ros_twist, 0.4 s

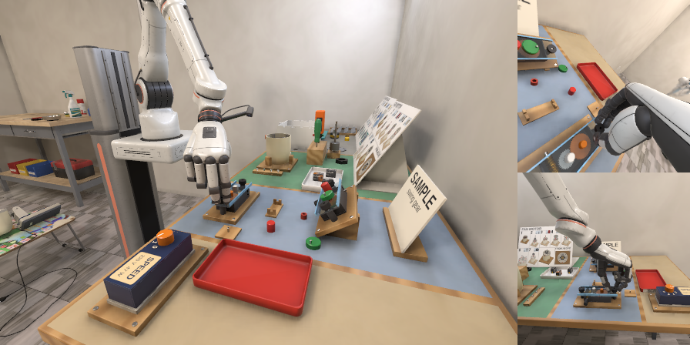R 487 -296 70, 0 -1 -100, 41 -91 1, 18, tips 22 43 177, 34 81 179, 9 84 178, -15 57 94, -30 55 85. Base. Camera 774 -805 340, -31 89 -34, 95 32 -3

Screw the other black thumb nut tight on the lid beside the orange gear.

twist: {linear: {x: 0.000, y: 0.000, z: 0.000}, angular: {x: 0.00, y: 0.00, z: 0.00}}
gripper: {position: 0.000}
thumb: {thumb_x: 0.002, thumb_y: 0.024, thumb_z: -0.008}
index: {index_x: -0.001, index_y: -0.014, index_z: -0.004}
middle: {middle_x: -0.002, middle_y: -0.011, middle_z: -0.004}
ring: {ring_x: 0.000, ring_y: 0.000, ring_z: -0.015}
little: {little_x: 0.003, little_y: 0.003, little_z: -0.015}
cmd_vel: {linear: {x: 0.000, y: 0.000}, angular: {z: 0.000}}
